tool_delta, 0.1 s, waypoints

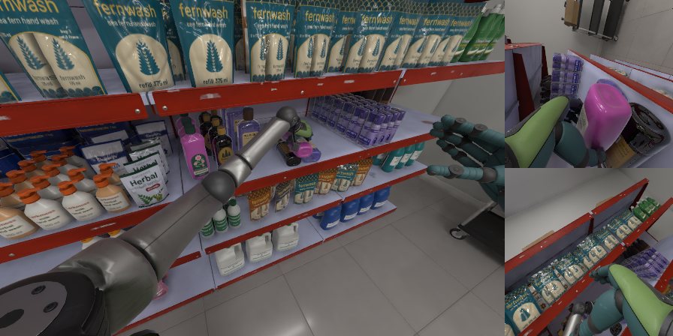R 318 143 250, -81 -8 58, 57 -35 74, 96, tips 15 -12 123, 21 106 124, 4 106 125, -13 107 122, -28 104 102. L 200 377 694, -11 78 61, -98 2 -20, 70, tips 17 -6 125, 21 -91 125, 4 -92 125, -12 -87 122, -28 -88 110. Camera 465, 0 61 79, 100 0 0

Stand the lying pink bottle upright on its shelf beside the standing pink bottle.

R500500500 L520499465501486500486t500453488i499527498m500517498r501508500
